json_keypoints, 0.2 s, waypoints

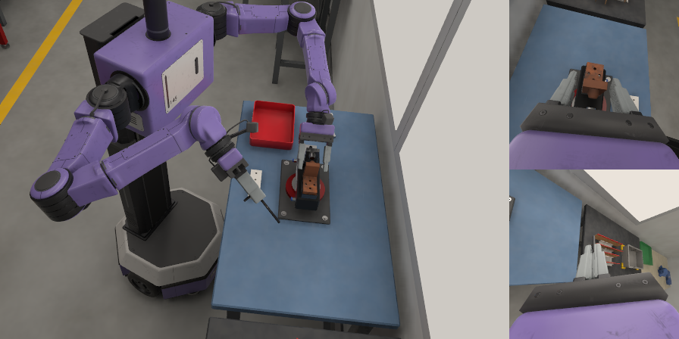R 522 -277 1166, 81 -13 -57, 43 -54 73, 4. L 565 4 1018, 31 -68 -66, -91 -41 0, 62. Base. Camera 761 -841 1980, -26 59 -76, 87 48 7
{"right": {"points": [424.9, -261.5, 1234.8, 517.1, -270.6, 1157.5, 527.5, -283.7, 1175.3]}, "left": {"points": [528.3, 85.7, 1097.1, 528.0, -12.9, 1017.6, 602.3, 20.6, 1017.5]}, "base": [0.0, 0.0, 0.000]}

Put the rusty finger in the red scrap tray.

{"right": {"points": [424.8, -261.8, 1234.7, 517.9, -271.9, 1158.9, 526.6, -282.8, 1173.8]}, "left": {"points": [528.2, 85.8, 1094.0, 528.0, -12.8, 1014.5, 602.3, 20.7, 1014.4]}}
